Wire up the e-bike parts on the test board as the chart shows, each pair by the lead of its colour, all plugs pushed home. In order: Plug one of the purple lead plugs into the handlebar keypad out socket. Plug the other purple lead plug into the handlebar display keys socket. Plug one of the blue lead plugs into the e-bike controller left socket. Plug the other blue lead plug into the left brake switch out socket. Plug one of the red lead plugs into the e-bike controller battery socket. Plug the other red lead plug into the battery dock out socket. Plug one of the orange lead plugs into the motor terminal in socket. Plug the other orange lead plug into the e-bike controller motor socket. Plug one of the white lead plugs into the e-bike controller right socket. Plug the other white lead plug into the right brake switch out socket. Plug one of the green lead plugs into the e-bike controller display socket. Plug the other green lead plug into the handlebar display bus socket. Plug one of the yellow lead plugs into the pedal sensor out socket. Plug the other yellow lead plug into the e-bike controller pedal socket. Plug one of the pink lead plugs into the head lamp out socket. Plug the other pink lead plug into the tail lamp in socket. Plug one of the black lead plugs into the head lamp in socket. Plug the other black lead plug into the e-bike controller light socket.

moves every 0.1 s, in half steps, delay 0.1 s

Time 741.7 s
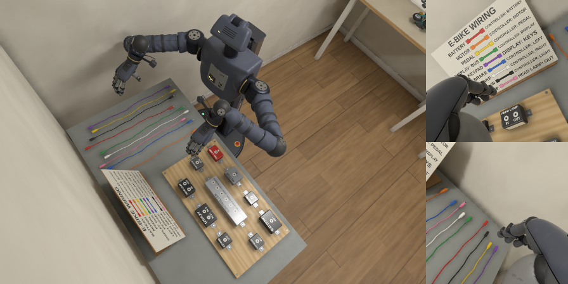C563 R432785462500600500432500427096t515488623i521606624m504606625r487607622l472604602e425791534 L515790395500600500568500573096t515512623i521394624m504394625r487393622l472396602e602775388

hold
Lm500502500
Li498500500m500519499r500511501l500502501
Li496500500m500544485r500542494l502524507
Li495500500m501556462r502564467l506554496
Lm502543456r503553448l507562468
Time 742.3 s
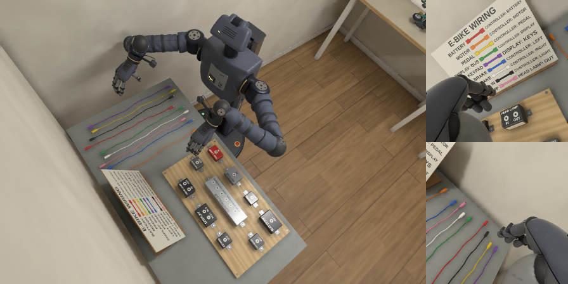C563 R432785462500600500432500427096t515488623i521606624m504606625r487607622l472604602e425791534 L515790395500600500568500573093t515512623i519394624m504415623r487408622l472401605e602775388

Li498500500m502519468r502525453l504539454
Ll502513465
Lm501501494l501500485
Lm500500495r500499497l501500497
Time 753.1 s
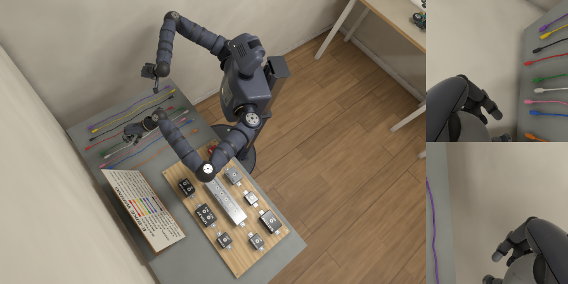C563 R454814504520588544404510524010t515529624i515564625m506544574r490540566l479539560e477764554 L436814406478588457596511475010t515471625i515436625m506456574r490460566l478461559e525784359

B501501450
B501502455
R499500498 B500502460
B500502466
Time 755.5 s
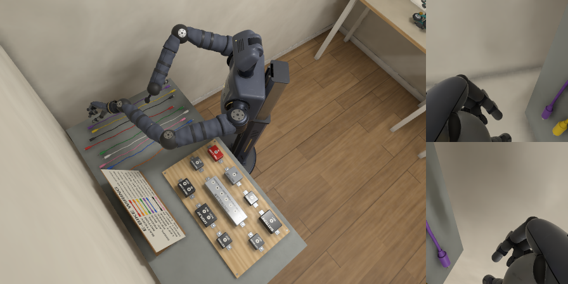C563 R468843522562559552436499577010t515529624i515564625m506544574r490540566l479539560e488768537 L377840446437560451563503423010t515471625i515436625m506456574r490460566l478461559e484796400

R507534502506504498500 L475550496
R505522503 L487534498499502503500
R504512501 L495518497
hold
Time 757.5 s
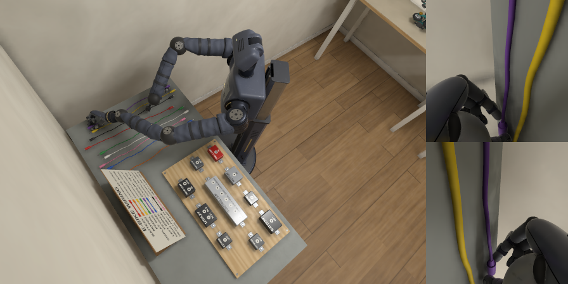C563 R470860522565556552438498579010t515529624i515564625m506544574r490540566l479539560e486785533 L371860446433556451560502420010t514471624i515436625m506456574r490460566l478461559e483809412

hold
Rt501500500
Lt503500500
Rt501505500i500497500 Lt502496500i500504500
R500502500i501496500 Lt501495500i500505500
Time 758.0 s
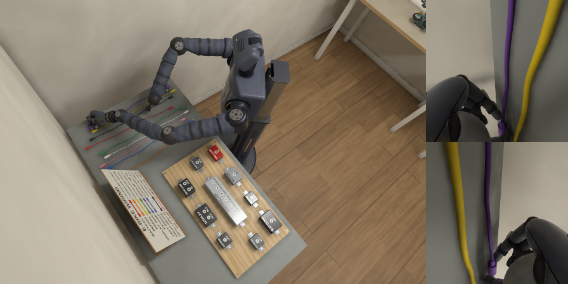C563 R470860522565556552438498579010t514529624i515564625m506544574r490540566l479539560e486785533 L371860446433556451560502420010t514471624i515436625m506456574r490460566l478461559e483809412

Rt501505500 Li501506500
Rt501505500i500496500 Lt501495500i501507500
Rt501505500i500495500 Lt501495500i501507500
R500504500498500501500t501505500 Lt501495500i501508499
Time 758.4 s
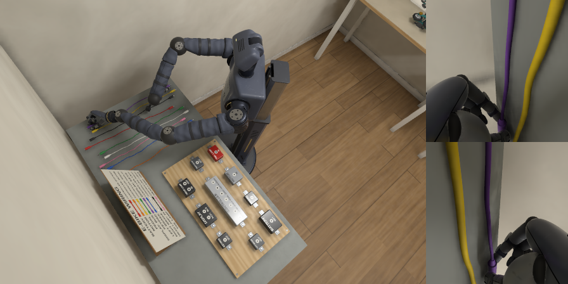C563 R470861522565556552438498579003t514535625i515561626m506544574r490540566l479539560e486785533 L371860446433556451560502420003t514466625i515440626m506456574r490460566l478461559e483809412

Rt501505498i501495498 Lt501494498i501509497
Rt503515494i503484494m500500498r500500498l500501498 L499506498t502484494i503519492m500500497r500500498l501500498
Rt504524489i505475488m500500497r500500497l501500497 Lt503474488i505528486r500500497
Rt504526489i506472487l501500497 Lt504472487i506529485m500500497l501500497
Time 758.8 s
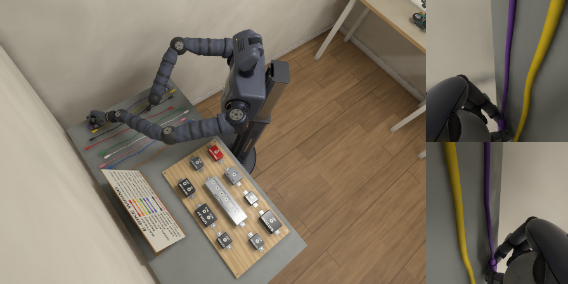C563 R470860522565556552438498579000t515538624i515560626m506544573r490540565l479539559e486785533 L371860446433556451560502420000t515465624i516442626m506456573r490460565l479461559e483809412

Rm500500497r500500497l501501497 Lt504472488i506529486m500500497r500500497
Rm500500497r500500497l501500497 Lm500500497r500500497l501500497
Rm500500497l500500498 Lm500500497
Rm500500497r500500497l500500498 Lm500500497r500500497l500500498
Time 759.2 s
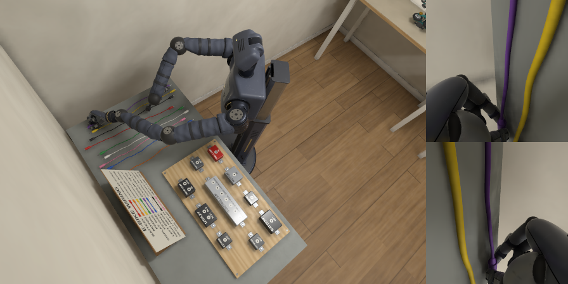C563 R470861522565556552438498579000t514538624i516560625m507544569r490540561l479540555e486785533 L371860446433556451560503420000t514464624i516443626m506456569r490460561l479461555e483809412

Lm500500497l500500498
Ri505473487m500500497r500500498l501499500
Lt504473488m500500497r500499498l500499498
hold
hold
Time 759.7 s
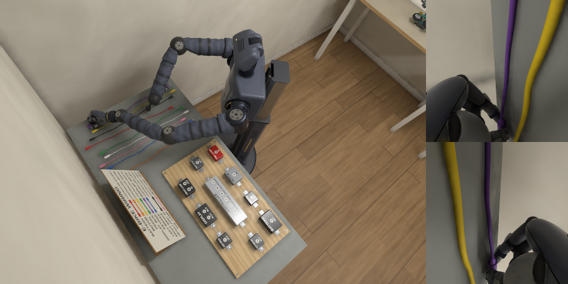C563 R470860522565556552438498579000t515538624i516560625m507544566r490540559l479539554e486785533 L371860446433556451560503420000t514464624i516442626m506456565r490460558l479460553e483809412

Rt503524489i504477490 Lm500499498r500499498l500499499
hold
hold
Lr499498499l500499499
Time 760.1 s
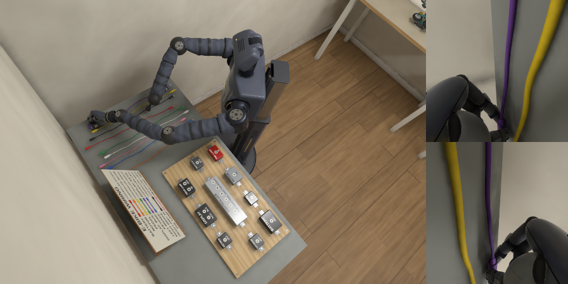C563 R470861522565556552438498579000t514539623i515560625m507544565r491540559l479539554e486785533 L371860446433556451560503420000t514464624i516442626m507455563r490459556l478459551e483809412

hold
hold
Li505526488l501502502
hold
hold
Ll502502502
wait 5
R495480497498498501500 L504482501501498497500
R491454492494496502500 L509452501505496496500
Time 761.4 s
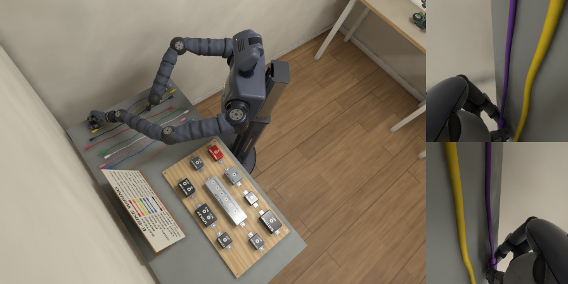C563 R470861522565556552438498579000t514539623i516560625m507544565r491540559l479539554e486785533 L371860446433556451560503420000t514463624i516442626m507455563r490457556l480462553e483809412

R487424487484494508500 L516418503515492493500
R487408481474490511500e511412534 L526404502523488488500
R485404475471486514500e518408534 L532402500528486484500e504440456
R484410470469486515500e520420535 L536410494530486484500e504444456
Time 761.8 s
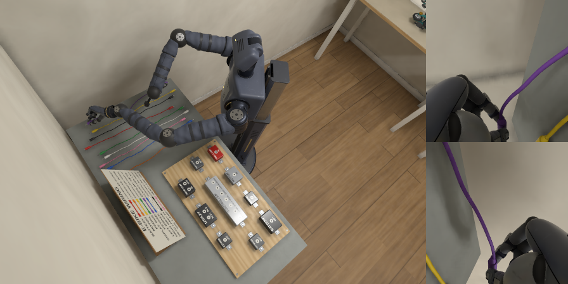C563 R467847519559565548434504575000t514539623i516560625m507544565r491540559l479539554e487772538 L374846446439564454565507424000t514463624i516442626m507455563r490457556l480462553e483801404

R480418466469486515500e522434535 L539416489532484483500
R479422463469486515500 L542420486532484483500
R478424459467486515500 L549424484532484481500
R477426455467484515500 L552426480532484481500
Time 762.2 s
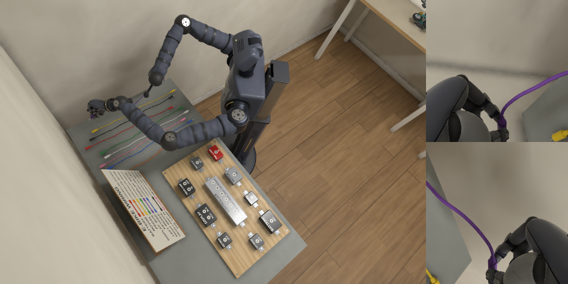C563 R463829512546580538426512566000t514539623i516560625m507544565r491540559l479539554e492757545 L383828445452580464574515434000t514463624i516442626m507455563r490457556l480462553e485791395

R475432451467484515500 L556430479532484483500
R474436448468486513500 L559434476530484484500
R473440446469486515500e514476510 L562440471530484484500e532476449
R473444444467486515500 L564442470532484481500e534478451
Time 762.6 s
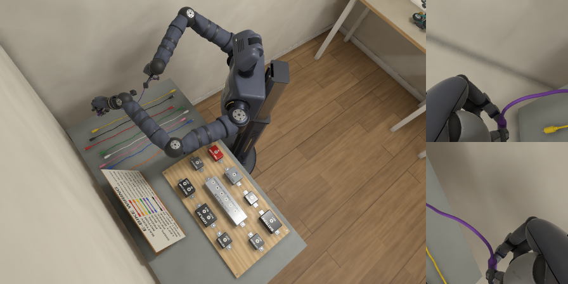C563 R457815501533592521417518553000t514539623i516560625m507544565r491540559l479539554e495751549 L396814441466592480583519447000t514463624i516442626m507455563r490457556l480462553e490786384

R472444440467486515500e503496509 L567446467532484481500e538484449
R471448438467484515500e498508507 L569450466532484483500e542490450
R470456436467484515500e497508503 L571456466532484483500e546494449
R470458434467486515500e497504499 L572458463532484481500
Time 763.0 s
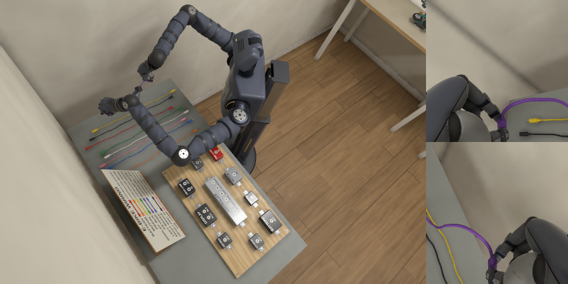C563 R450803487521598502410519539000t514539623i516560625m507544565r491540559l479539554e496749551 L411802435479598498590519461000t514463624i516442626m507455563r490457556l480462553e499782373

R469460432467486515500e496506495 L574460463532484481500
R469462432467486515500e494510494 L574464463532484481500
R469466432467486515500e493512492 L575466460532484483500
R470470430467486515500 L573470461532484483500
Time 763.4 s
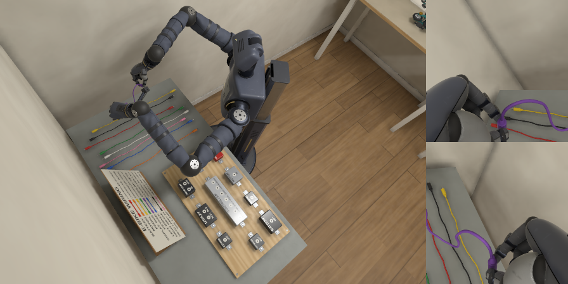C563 R443794472512597480404516525000t514539623i516560625m507544565r491540559l479539554e495750549 L427794428490598519596514476000t514463624i516442626m507455563r490457556l480462553e510781362

R472476436471486514500 L568478463528486484500
R476482447475488513500 L557482468525488485500
R481490462482492508500 L541488478517492488500
R489492474487496506500 L527492487512494492500
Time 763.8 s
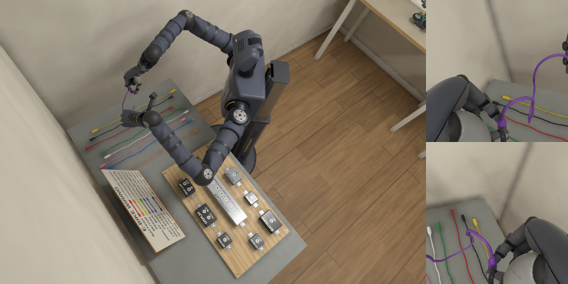C563 R437789458505592461401511512000t514539623i516560625m507544565r491540559l479539554e493754547 L442788421498592539599508488000t514463624i516442626m507455563r490457556l480462553e523783354

R494498487493498504500 L513496494
hold
R501500502 L500500500
hold
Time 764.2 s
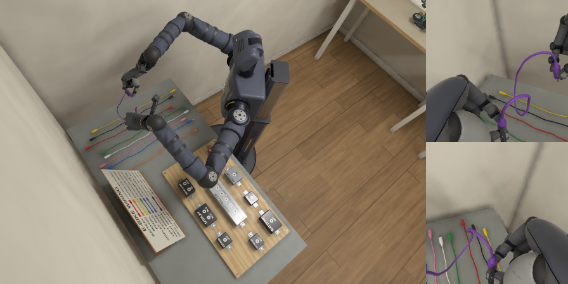C563 R435788454503590456401508509000t514539623i516560625m507544565r491540559l479539554e492756546 L446787419500590544600505491000t514463624i516442626m507455563r490457556l480462553e526783352

hold
hold
B500500501
B500500507
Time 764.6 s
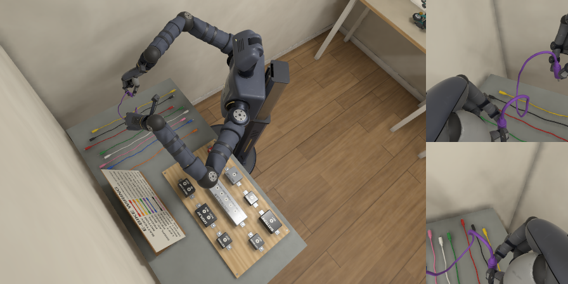C563 R435788454503590456401508509000t514539623i516560625m507544565r491540559l479539554e492756546 L446787419500590543600504491000t514463624i516442626m507455563r490457556l480462553e526783352

B499500517
B499500529
R503498495 L503500495 B498500539
B498500547
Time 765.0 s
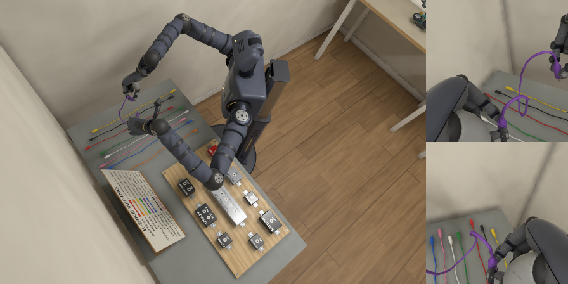C563 R437788446506590456400508503000t514539623i516560625m507544565r491540559l479539554e490756542 L450787412497590543600504497000t514463624i516442626m507455563r490457556l480462553e532783350

R503500497 L503500497 B497500555
B497500563
R502500499 B497500569
B497500574
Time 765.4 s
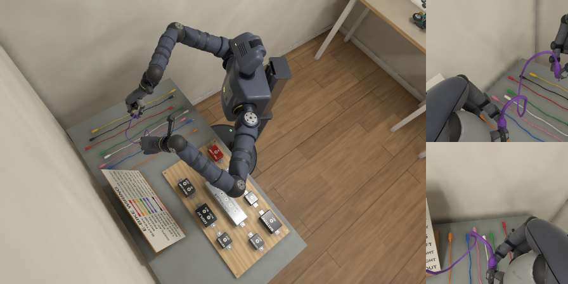C563 R447788421513590458401508486000t514539623i516560625m507544565r491540559l479539554e483756526 L465788390490590542599504514000t514463624i516442626m507455563r490457556l480462553e556783343

L501500497 B496500578
B496500581
R503498501 B496500582
B496500582
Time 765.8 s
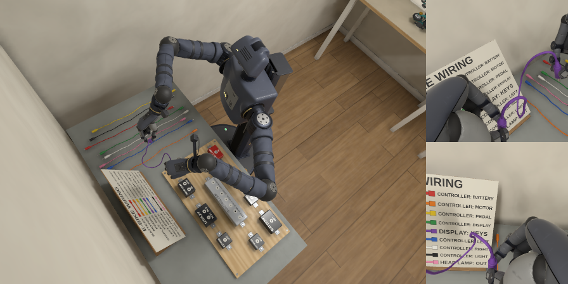C563 R463788395522590461406508467000t514539623i516560625m507544565r491540559l479539554e477756502 L487788368482590539594504534000t514463624i516442626m507455563r490457556l480462553e589783341

B496500581
B496500578
B496500573
B497500568
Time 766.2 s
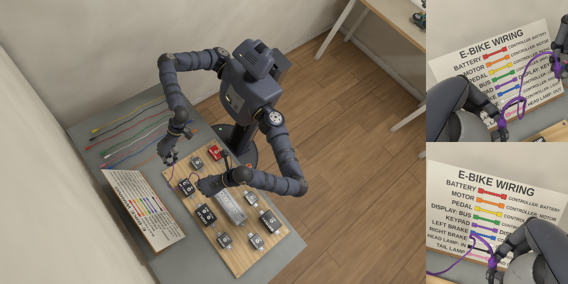C563 R489788369530590468417508445000t514539623i516560625m507544565r491540559l479539554e476756477 L519788348473590534583504555000t514463624i516442626m507455563r490457556l480462553e624783347

B497500562
B497500554
B498500545
R497498503 L497498503 B498500536
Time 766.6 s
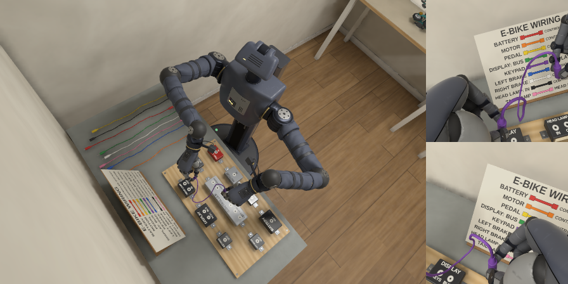C563 R513788354535590474428508431000t514539623i516560625m507544565r491540559l479539554e481756457 L546788339467590528572505570000t514463624i516442626m507455563r490457556l480462553e650783357

B499500526
B499500516
R496500501 L496500501
L496500501
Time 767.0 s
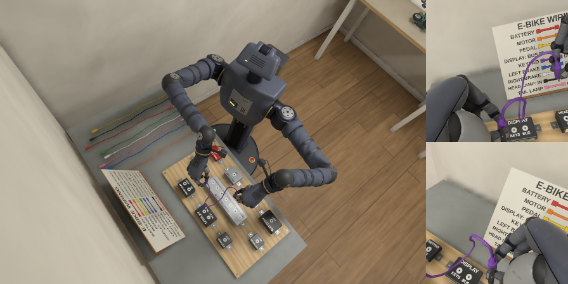C563 R525788348538590477434508425000t514539623i516560625m507544565r491540559l479539554e483756449 L559787337464590525565505576000t514463624i516442626m507455563r490457556l480462553e660783363

hold
hold
hold
hold
hold
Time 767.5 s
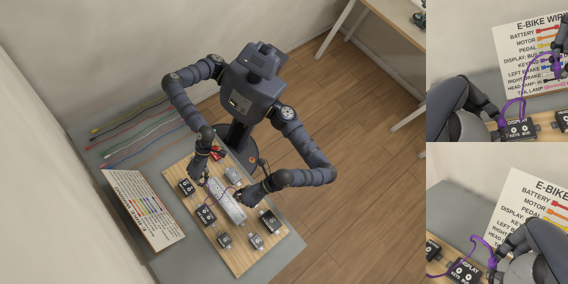C563 R524788348538590477434508425000t514539623i516560625m507544565r491540559l479539554e483756449 L558787337465590525565504576000t514463624i516442626m507455563r490457556l480462553e660783363

hold
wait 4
R505514490497500499500 L499514484503500501500
R509532478496498499500 L499530465503498503500
R513552464495498497500 L496548444505498503500
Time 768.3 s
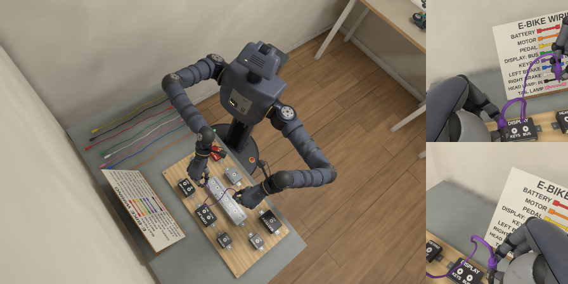C563 R525790347538589476435508425000t514539623i516560625m507544565r491540559l479539554e483756448 L558789335464590526565504576000t514463624i516442626m507455563r490457556l480462553e660784363

R515564457492498496500 L496558432508496504500
R519570456492496496500 L496566430508496504500
R518570458492496496500e513542477 L496568432508496504500
R519572462491496497500e514540478 L497570434506496504500
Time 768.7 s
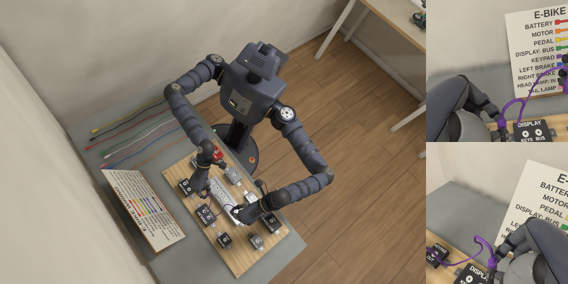C563 R528801339540588473436506423000t514539623i516560625m507544565r491540559l479539554e486765443 L557800322462588530564502577000t514463624i516442626m507455563r490457556l480462553e658787362

R518572465491496497500e511558477 L499570435506496504500
R516576467491498497500e509574478 L499574439508496504500
R515576468492498496500 L497576442508496504500
R514578472492498496500e513572487 L497580448506496504500
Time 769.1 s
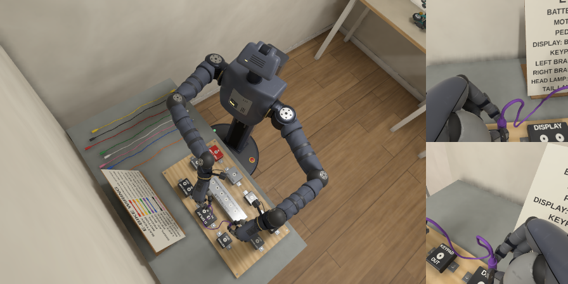C563 R532817331543585469439503421000t514539623i516560625m507544565r491540559l479539554e488777438 L557815308458585533562499579000t514463624i516442626m507455563r490457556l480462553e654792359

R514576478493498498500e515570489 L502580455503496503500e484516497
R510570486e514554491 L502576468e482526496
R508560491e515534493 L501564478
R505542496499500498500e508522497 L501550491
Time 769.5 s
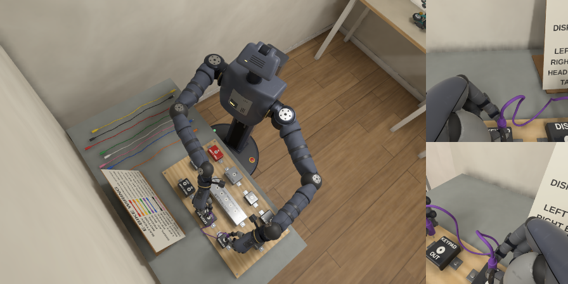C563 R535835326545583467440500420000t514539623i516560625m507544565r491540559l479539554e492791435 L556834298456583536560498580000t514463624i516442626m507455563r490457556l480462553e649797358

R502530499e503518501 L503532497
R501514502 L503516501
L500502500
R501498502
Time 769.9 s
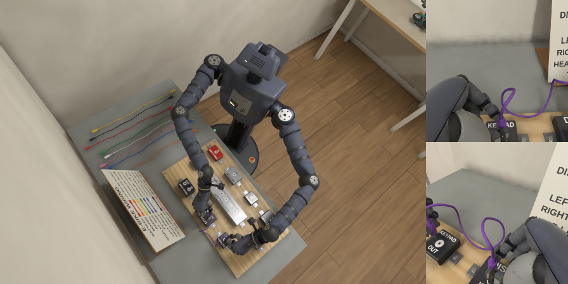C563 R535840325546582467440501420000t514539623i516560625m507544565r491540559l479539554e493794434 L557840297456583535560498580000t514463624i516442626m507455563r490457556l480462553e648801358

hold
hold
hold
R500510500498500501500 L499508503496500501500
R501522502494500502500e497526505 L499518503495500504500
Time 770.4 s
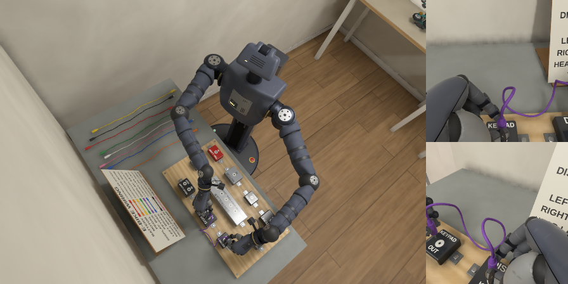C563 R535840325546582466440501420000t514539623i516560625m507544565r491540559l479539554e493794434 L557840297456583535560498580000t514463624i516442626m507455563r490457556l480462553e648801358

R501528502e498536507 L501524502495500504500
R501526502496500499500e499532504 L500522500
R500522500e501524504 L501520502498500501500
R500516500e501510502 L498514501
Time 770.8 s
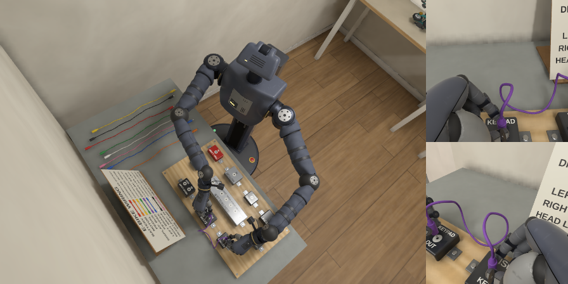C563 R535846325545582464440497420000t514539623i516560625m507544565r491540559l479539554e493800435 L557845297454583532560502580000t514463624i516442626m507455563r490457556l480462553e649803359

R500512500e502504499 L499512503
R498510501e502506499 L501510502
L500510500
R500508500
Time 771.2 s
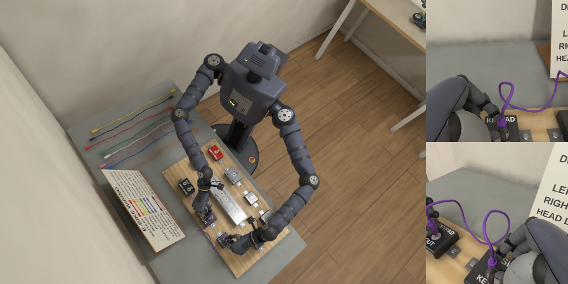C563 R535847325545581463440497420000t514539623i516560625m507544565r491540559l479539554e493802435 L557846298454583532560503580000t514463624i516442626m507455563r490457556l480462553e649803359

hold
hold
R499512498 L500512500
R499518498 L500518500
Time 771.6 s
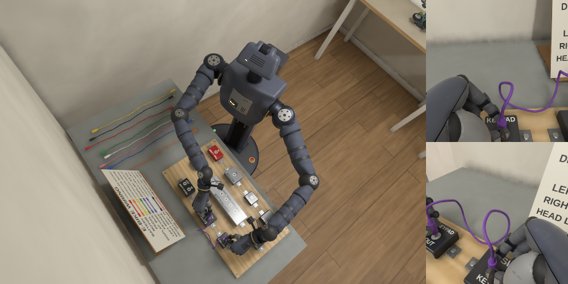C563 R535848326545581463440497420000t515539623i516560625m507544565r491540559l479539554e493802435 L557847297454583532560503580000t515463624i516442626m507455563r490457556l480462553e649804359

R500524500 L498524501
R500522500 L498524501
R500526500 L500526500
R499530498 L500530500
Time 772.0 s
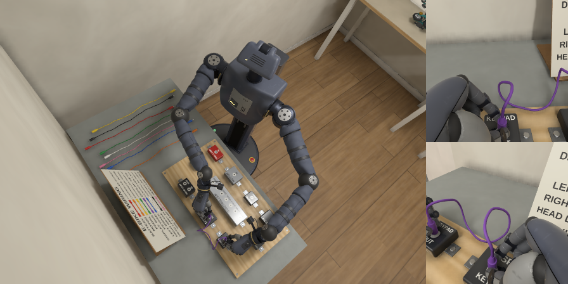C563 R535849326545581462440496420000t515539623i516561625m507544565r491540559l479539554e493803436 L557848298453583531560504580000t515463624i516442626m507455563r490457556l480462553e648804359

R501530497 L500532500
R501528497 L500534500
L498530501
hold
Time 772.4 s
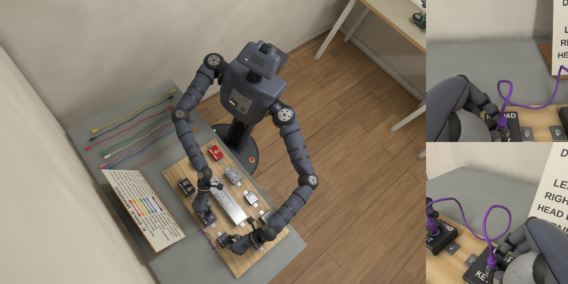C563 R535850326545581462440496420000t516540623i516561625m507544565r491540559l479539554e494805436 L557849297453583531559504580000t516463624i516442626m507455563r490457556l480462553e648805359

R499516496 L498518501
R499508498 L498510501
R499502498 L498504501
R499498498 L498500501
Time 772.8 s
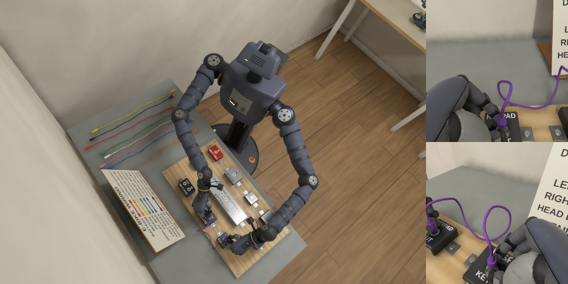C563 R535850326545581463440497420000t516540623i516561625m507544565r491540559l479539554e493804436 L557849297453583531560503580000t515463624i516442626m507455563r490457556l480462553e648805359

R499498498 L498500501
L498500501
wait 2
Rt501512496i502488496 Lt502486495i502514495l500500501
Rt501500500i500499500 Lt501500500i500501500l500500501
Rt500499500i500502500 Lt500502500i500499500l501500500
Rt500498500i500503500 Lt500502500i500497500l501500500
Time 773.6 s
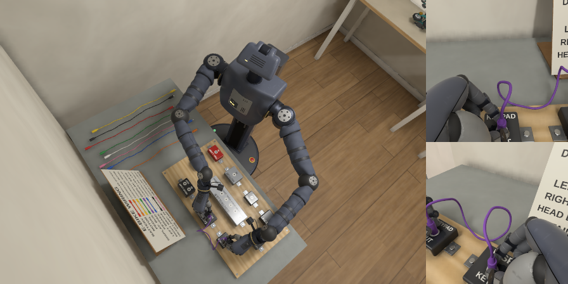C563 R535850325545581463440497420000t515538624i516561626m507544565r491540559l479539554e493804436 L557849297454583532560502580001t515464624i516441626m507455563r490457556l479462554e648804359

Rt500497500i500504500 Lt500503500i500497500
Lt500506500i499493499m500500502r500501502l500500501
Ri499501500 Li499495499m500503504r500500504l500500502
Rt500496500m500500502r500500502l500500502 Lt501503500i500497499m500500505r500501504l500499504
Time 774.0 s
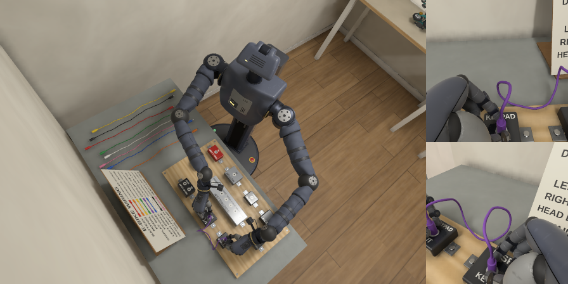C563 R535850325545581463440497420004t515535624i516565626m507544565r491540559l479539554e493804436 L557849298454583532560502580005t514467624i516438626m507455563r490457556l479462554e648804359

Rt500496500m500498504r500500504l500500503 Lm500502505r501503504
Rt500496501m500498504r500499503 Li500501500m500500506r500503504l500499503
Rm500498504r500500502l500500503 Lm500500505r500501504l500500502
Rm500500502r500500502l500501503 Lm500499504r500499503
